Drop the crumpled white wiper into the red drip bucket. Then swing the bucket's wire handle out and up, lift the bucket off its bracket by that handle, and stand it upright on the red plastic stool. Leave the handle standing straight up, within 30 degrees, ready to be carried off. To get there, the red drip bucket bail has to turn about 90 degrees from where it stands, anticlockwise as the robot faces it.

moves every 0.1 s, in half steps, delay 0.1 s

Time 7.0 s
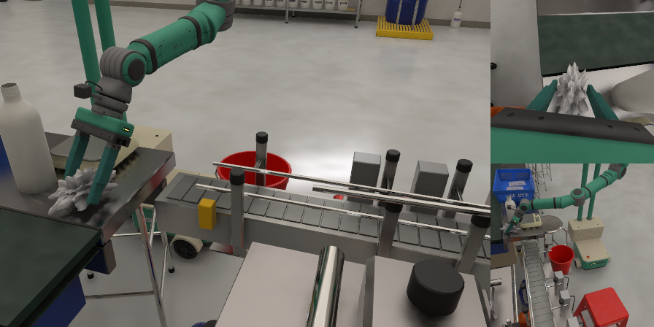C529 R414616424468582452417500555075e480543544

R526396530500510497490
R532400536498518496500
R535420541498528493500
R539442543497536492500
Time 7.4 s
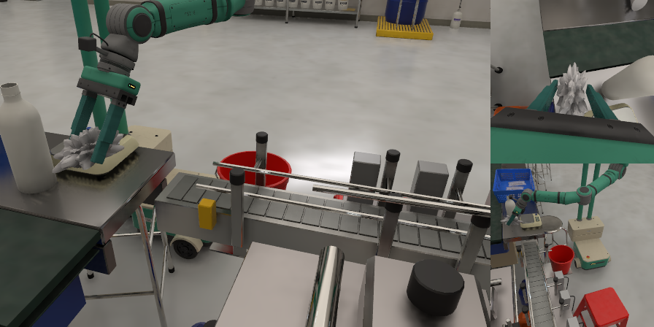C529 R421593432467582453422504562072e499532546

R541466541495538490490
R542484537495538490500
R541496536498538490500
R541500536498538490500
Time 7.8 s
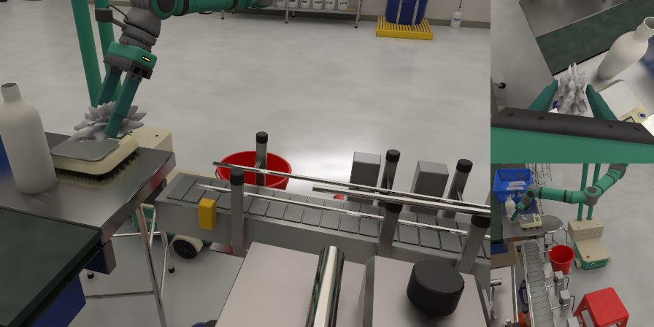C529 R428587439462583459439511579071e508530550

R541500536495536490500
R541500536495536490500
R541500536497538489500
R541502536497538489500
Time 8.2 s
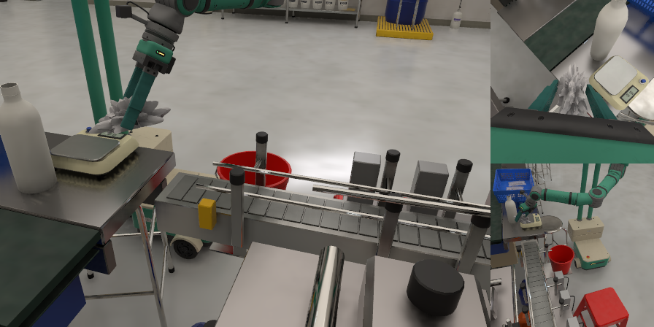C529 R437586447458585467464518592071e516530554

R542500534495536490500
R542500534495536490500
R541502536497538489500
R541502536497538489500
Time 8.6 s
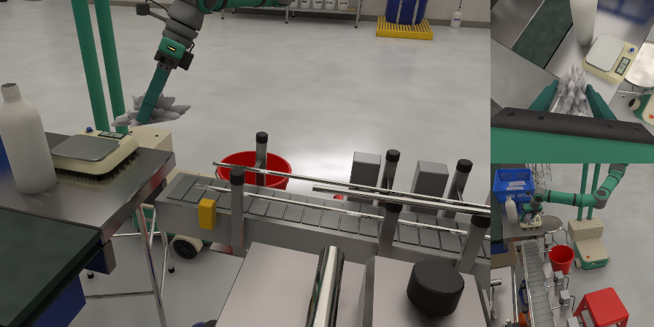C529 R446587454457587476492523597071e522530557

R542500534497536489500
R542500534495536490500
R542500534494536489500
R543500536495536487500e517498514
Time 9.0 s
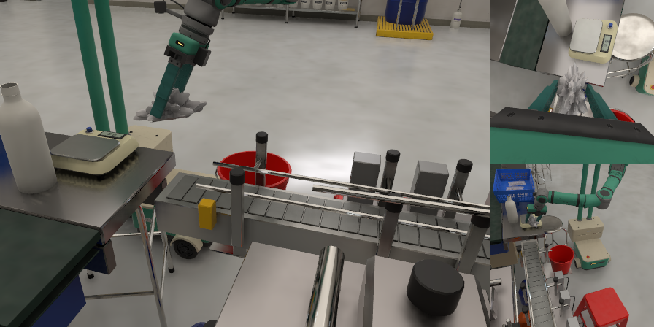C529 R455587462459590484521526594071e526529560

R543500536497538489500
R543502533497538489500
R545502534497536489500
R542500534497536489500
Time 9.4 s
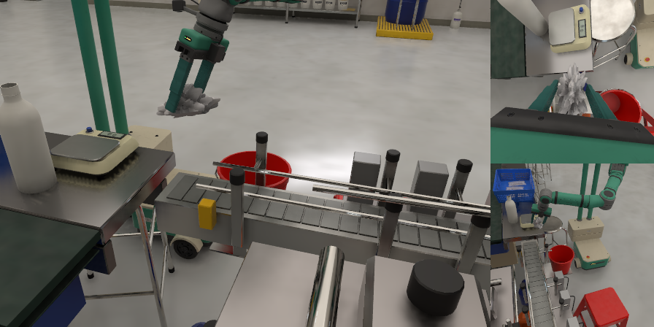C529 R465587470464593492551527582071e532528564

R543500533495536490500
R543500533495538490500
R545502534497538489500
R545502534497536489500
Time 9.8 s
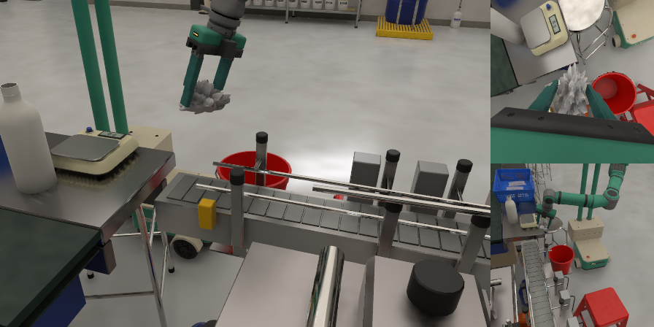C529 R473587476469595497571525566071e535527566

R543500533495536487500
R545500534495536487500
R543500533495536490500
R546500533495536490500
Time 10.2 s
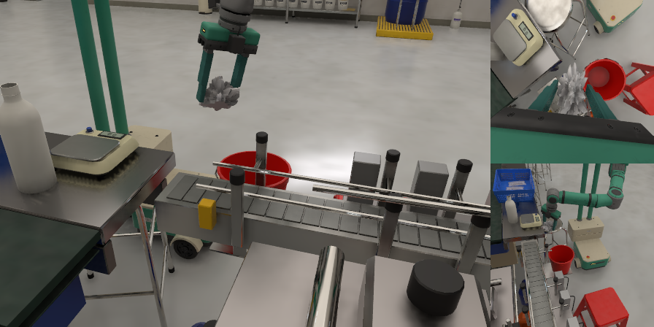C529 R484588484478598501589519540071e541524572

R545500531497536489500
R545500531497536489500
R545500531497538489500
R545502531494538489500
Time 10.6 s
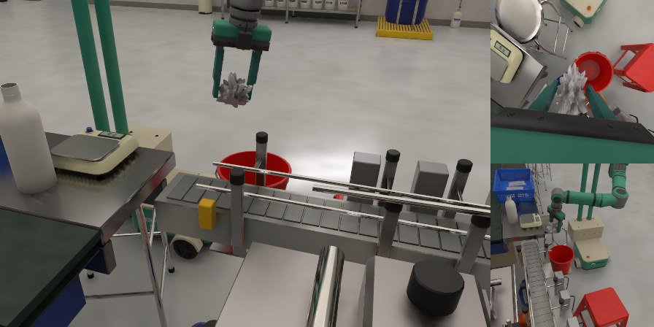C529 R492588490485599503598514517071e545522576

R543512530494536489500
R545526528497534489500
R540554524498534490500
R534580519497532492500
